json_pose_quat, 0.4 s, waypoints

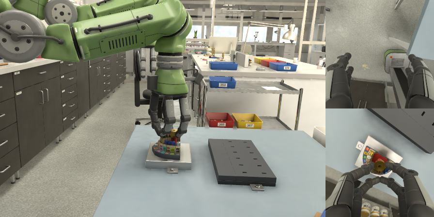R 486 -123 73, 0 0 -100, 43 -90 0, 19, tips 19 -17 146, 18 18 146, -18 5 142, -18 -5 142. L 453 333 157, 0 0 -100, 0 -100 0, 126, tips 18 74 147, 18 -74 147, -18 -74 147, -18 74 147. Base. Camera 413 -821 298, 8 97 -24, 100 -8 2
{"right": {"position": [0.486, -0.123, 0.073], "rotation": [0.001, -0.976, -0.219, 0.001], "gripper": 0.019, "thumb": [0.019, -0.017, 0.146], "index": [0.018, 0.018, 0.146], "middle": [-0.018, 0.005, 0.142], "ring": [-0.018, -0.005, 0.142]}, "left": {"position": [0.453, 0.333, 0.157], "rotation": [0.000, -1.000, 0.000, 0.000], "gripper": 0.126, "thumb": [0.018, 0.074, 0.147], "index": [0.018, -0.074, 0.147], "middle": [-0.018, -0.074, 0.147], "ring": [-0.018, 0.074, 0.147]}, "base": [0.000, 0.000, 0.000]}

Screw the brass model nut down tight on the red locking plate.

{"right": {"position": [0.486, -0.122, 0.073], "rotation": [0.001, -0.985, -0.172, 0.002], "gripper": 0.004, "thumb": [0.018, 0.003, 0.137], "index": [0.018, -0.012, 0.131], "middle": [-0.018, -0.011, 0.133], "ring": [-0.018, 0.011, 0.133]}, "left": {"position": [0.453, 0.332, 0.157], "rotation": [0.000, -1.000, 0.000, 0.001]}}
